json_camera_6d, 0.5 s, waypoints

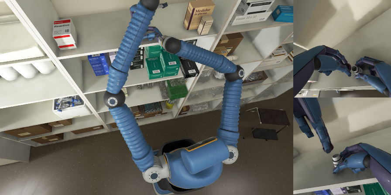R -35 -379 979, -89 2 45, 15 -93 35, 29, tips 15 22 145, 24 67 142, 6 66 142, -9 34 59. L -42 -416 904, -6 40 91, 56 77 -30, 25, tips 14 -22 145, 24 -62 142, 6 -62 142, -9 -35 57. Camera 2400, 2 -45 -89
{"right": {"position": [-0.035, -0.379, 0.979], "rotation": [-0.423, -0.377, -0.824, 0.152, -0.926, 0.346], "gripper": 0.029, "thumb": [0.015, 0.022, 0.145], "index": [0.024, 0.067, 0.142], "middle": [0.006, 0.066, 0.142], "ring": [-0.009, 0.034, 0.059]}, "left": {"position": [-0.042, -0.416, 0.904], "rotation": [0.829, -0.492, 0.266, 0.556, 0.774, -0.304], "gripper": 0.025, "thumb": [0.014, -0.022, 0.145], "index": [0.024, -0.062, 0.142], "middle": [0.006, -0.062, 0.142], "ring": [-0.009, -0.035, 0.057]}}

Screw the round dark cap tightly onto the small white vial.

{"right": {"position": [-0.035, -0.380, 0.978], "rotation": [-0.433, -0.370, -0.822, 0.150, -0.929, 0.339], "gripper": 0.014, "thumb": [0.016, 0.038, 0.145], "index": [0.023, 0.056, 0.139], "middle": [0.006, 0.056, 0.138], "ring": [-0.009, 0.035, 0.058]}, "left": {"position": [-0.034, -0.413, 0.923], "rotation": [0.829, -0.493, 0.264, 0.559, 0.714, -0.421], "gripper": 0.010, "thumb": [0.016, -0.040, 0.145], "index": [0.022, -0.052, 0.139], "middle": [0.006, -0.055, 0.139], "ring": [-0.009, -0.035, 0.058]}}
